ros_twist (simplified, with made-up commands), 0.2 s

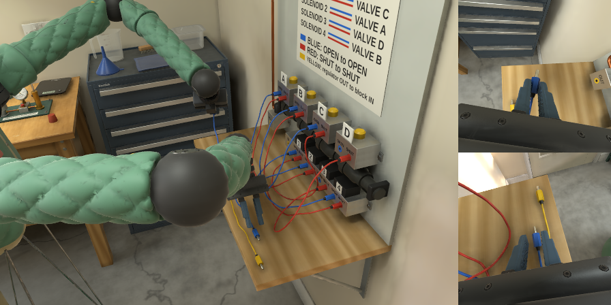R 754 -210 42, 0 -64 -76, -100 0 0, 23. L 772 257 164, 21 61 -77, 95 -30 3, 13. Base. Camera 519 -927 757, 20 82 -54, 96 -29 -7

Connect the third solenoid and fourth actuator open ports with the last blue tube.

right_twist: {linear: {x: 0.010, y: -0.001, z: -0.063}, angular: {x: 0.02, y: -0.02, z: 0.06}}
right_gripper: {position: 0.023}
left_twist: {linear: {x: 0.000, y: 0.000, z: 0.000}, angular: {x: 0.00, y: 0.00, z: 0.00}}
left_gripper: {position: 0.000}
cmd_vel: {linear: {x: 0.000, y: 0.000}, angular: {z: 0.00}}
